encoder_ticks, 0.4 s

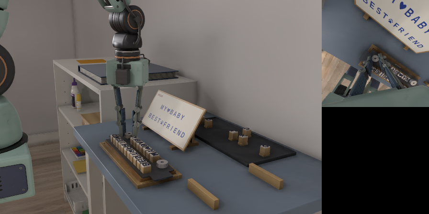R joints -18 12 -3 132 1 37 -36, 360 92 48, 0 0 -100, 77 -64 0, 23. Torso joints 270. Base. Camera 59 -674 333, 44 86 -26, 89 -46 0
1842,2185,2016,3545,2061,2464,1641,23,270,0,0,2048

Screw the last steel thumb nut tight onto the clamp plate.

1754,2189,1921,3547,2098,2459,2223,14,270,0,0,2048
